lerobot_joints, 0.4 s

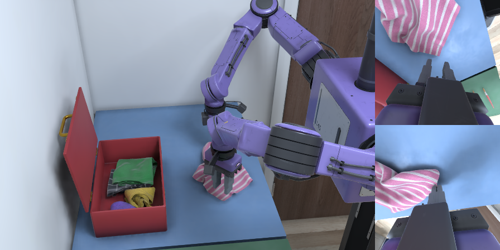R joints 137 55 28 126 -58 -73 72, 392 -261 43, -5 -1 -100, 3 -100 1, 2. L joints 117 13 59 106 -47 -72 -35, 408 -8 67, -2 -2 -100, -72 69 0, 30. Torso joints 671. Base. Camera 560 856 890, -5 -82 -57, -100 7 -2
{"right_j1.pos": 137.0, "right_j2.pos": 55.4, "right_j3.pos": 27.5, "right_j4.pos": 126.2, "right_j5.pos": -57.8, "right_j6.pos": -72.8, "right_j7.pos": 71.6, "right_grip.pos": 2, "left_j1.pos": 117.2, "left_j2.pos": 12.9, "left_j3.pos": 59.2, "left_j4.pos": 105.8, "left_j5.pos": -46.6, "left_j6.pos": -71.6, "left_j7.pos": -34.7, "left_grip.pos": 32, "t1.pos": 671.1, "forward.pos": 0.0, "left.pos": 0.0, "turn_left.pos": 0.0}

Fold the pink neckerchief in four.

{"right_j1.pos": 137.1, "right_j2.pos": 55.5, "right_j3.pos": 27.5, "right_j4.pos": 126.2, "right_j5.pos": -57.7, "right_j6.pos": -72.8, "right_j7.pos": 71.5, "right_grip.pos": 3, "left_j1.pos": 114.2, "left_j2.pos": 7.4, "left_j3.pos": 60.1, "left_j4.pos": 102.3, "left_j5.pos": -49.0, "left_j6.pos": -72.0, "left_j7.pos": -35.5, "left_grip.pos": 32, "t1.pos": 670.8, "forward.pos": -0.1, "left.pos": 0.0, "turn_left.pos": 0.0}
